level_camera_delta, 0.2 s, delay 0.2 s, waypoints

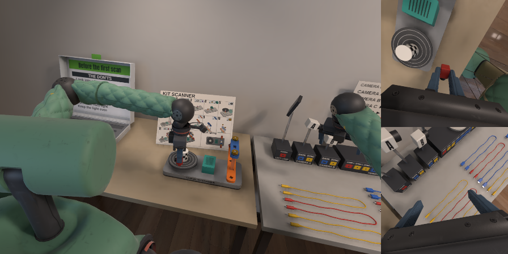R 596 424 646, 41 88 24, 71 -14 -69, 110. L -12 525 655, -1 100 0, -4 0 -100, 21. Base. Camera 679, 3 50 86, 100 -6 0

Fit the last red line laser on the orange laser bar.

R499500501500498500500 L551498482501516500493 B500500500
